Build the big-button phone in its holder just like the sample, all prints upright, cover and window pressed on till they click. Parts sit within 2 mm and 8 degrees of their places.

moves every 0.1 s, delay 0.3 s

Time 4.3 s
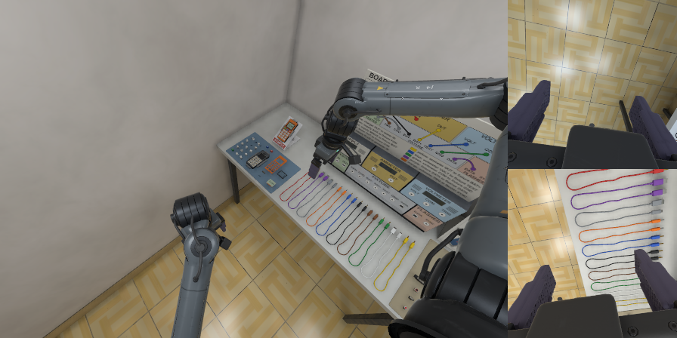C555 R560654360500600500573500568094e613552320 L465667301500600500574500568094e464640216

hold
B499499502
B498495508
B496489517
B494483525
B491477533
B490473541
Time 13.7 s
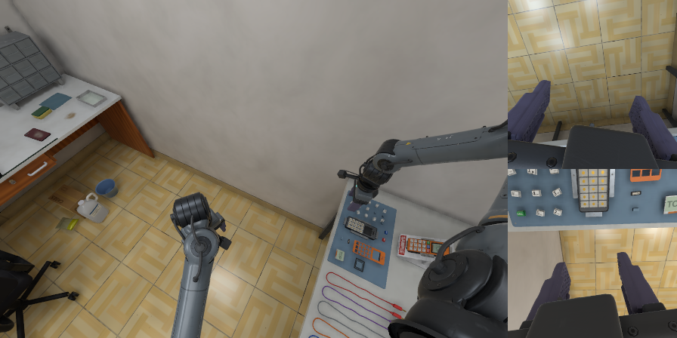C554 R602692343500600500468500405054e628560310 L467666299500600500574500567094e466639215

R503501499500500500460
hold
R500500500
hold
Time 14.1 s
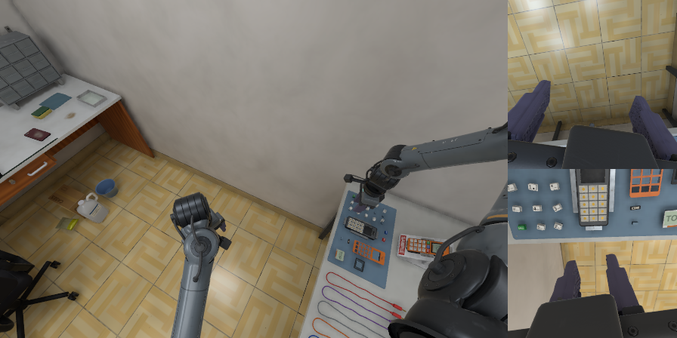C554 R607694340500600500468500405026e628559309 L467666299500600500574500567094e466639215

hold
hold
R499501497500506500540
R497503494500512500540
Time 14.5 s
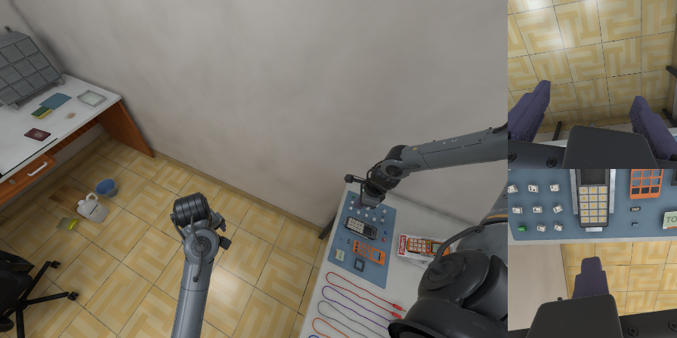C554 R607694340500600500468500405000e628559309 L467666299500600500574500567094e466639215

R495507489500516500540
R494511485500518500540
R493512483500519500540
R493512482500519500540
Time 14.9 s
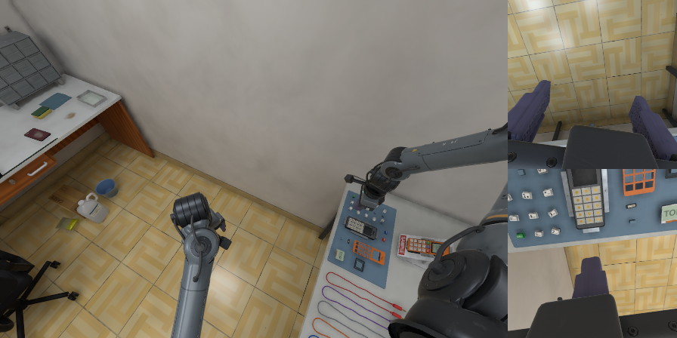C554 R606695338500600500457500410000e628559309 L467666299500600500574500567094e466639215

R493511483500519500540
R494512482500518500528
R493512482500518500500
R493512483500519500500
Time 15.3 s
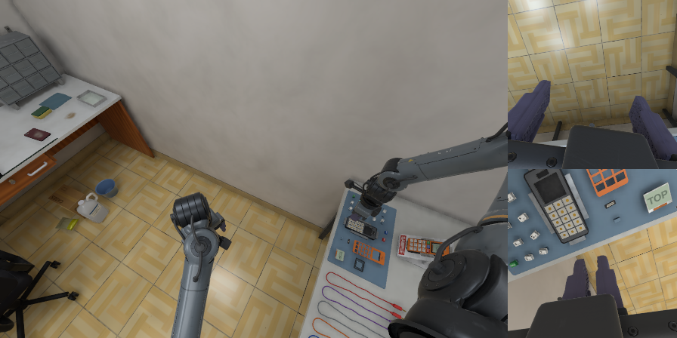C554 R603700331500600500432500426021e629562309 L467666299500600500574500567094e466639215

R493513483500519500500
R493513483500518500500
R493513483500518500500
R493513483500519500500
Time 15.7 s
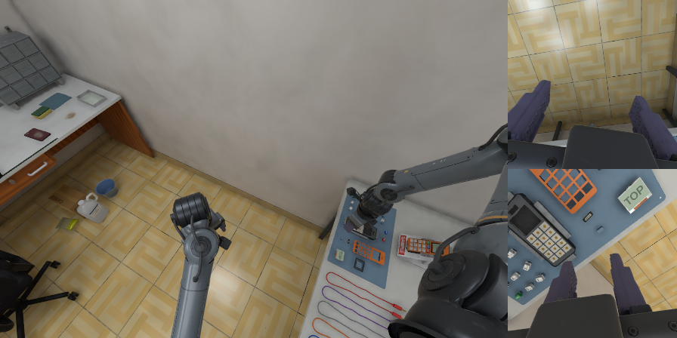C554 R600705323500600500414500449042e629567310 L467666300500600500574500567094e466639215

R494513483500519500500
R493514483500518500500
R493514483500518500500
R493514482500519500500
